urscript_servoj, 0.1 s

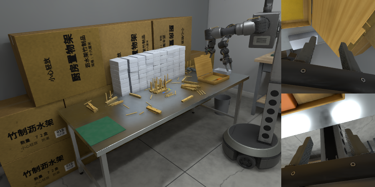R joints 77 29 -123 106 -53 2 4, 328 -194 889, -37 14 -92, -34 -94 0, 68. L joints 80 -1 -99 81 -44 -18 47, 557 -154 1044, 28 -53 -80, 83 -29 48, 49. Torso joints 900. Base. Camera -91 2067 1549, 55 -74 -39, -82 -57 -7
servoj([1.3388, 0.5014, -2.1462, 1.8569, -0.9225, 0.0273, 0.0627]) # right
rq_move(98) # right
servoj([1.4045, -0.0113, -1.7234, 1.4105, -0.7618, -0.3152, 0.8246]) # left
rq_move(142) # left
set_torso([0.900])
set_base([0.000, 0.000, 0.0000])

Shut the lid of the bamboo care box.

servoj([1.3659, 0.6363, -2.1733, 2.0512, -0.9342, -0.0527, 0.0842]) # right
servoj([1.4411, -0.0390, -1.6977, 1.2713, -0.7162, -0.1718, 0.7532]) # left
set_base([0.000, 0.000, -0.0001])
